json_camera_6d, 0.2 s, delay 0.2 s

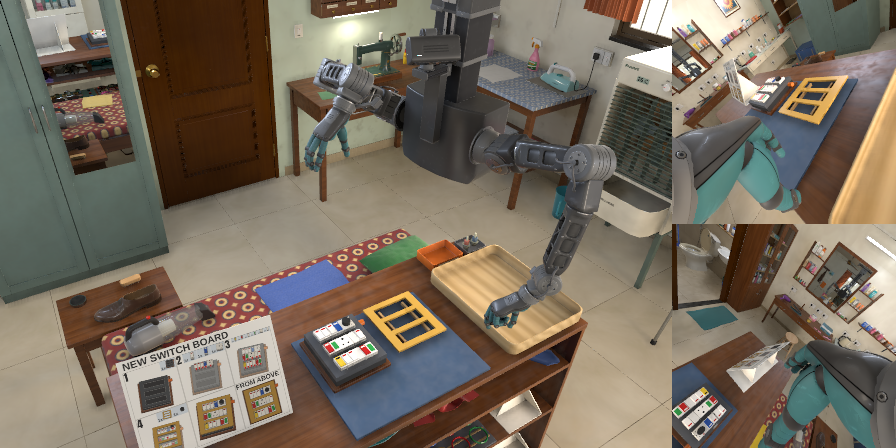R -13 -176 1506, 0 81 58, -74 39 -55, 96, tips 15 -12 123, 21 106 124, 4 106 125, -13 107 122. L 507 314 1702, 1 81 58, 100 -3 3, 33, tips 15 -13 124, 15 -80 125, 6 -43 74, -10 -40 66. Base. Camera 1380, 0 -82 -58
{"right": {"position": [-0.013, -0.176, 1.506], "rotation": [0.672, 0.433, -0.601, -0.740, 0.389, -0.548], "gripper": 0.096, "thumb": [0.015, -0.012, 0.123], "index": [0.021, 0.106, 0.124], "middle": [0.004, 0.106, 0.125], "ring": [-0.013, 0.107, 0.122]}, "left": {"position": [0.507, 0.314, 1.702], "rotation": [-0.044, -0.580, 0.814, 0.999, -0.033, 0.031], "gripper": 0.033, "thumb": [0.015, -0.013, 0.124], "index": [0.015, -0.080, 0.125], "middle": [0.006, -0.043, 0.074], "ring": [-0.010, -0.040, 0.066]}, "base": [0.000, 0.000, 0.000]}

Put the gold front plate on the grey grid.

{"right": {"position": [-0.014, -0.176, 1.505], "rotation": [0.672, 0.431, -0.602, -0.741, 0.387, -0.549], "gripper": 0.096, "thumb": [0.015, -0.012, 0.123], "index": [0.021, 0.106, 0.124], "middle": [0.004, 0.106, 0.125], "ring": [-0.013, 0.107, 0.122]}, "left": {"position": [0.506, 0.314, 1.701], "rotation": [-0.044, -0.579, 0.814, 0.999, -0.033, 0.030], "gripper": 0.034, "thumb": [0.015, -0.014, 0.124], "index": [0.015, -0.080, 0.125], "middle": [0.006, -0.043, 0.074], "ring": [-0.010, -0.040, 0.066]}, "base": [-0.002, -0.014, 0.103]}
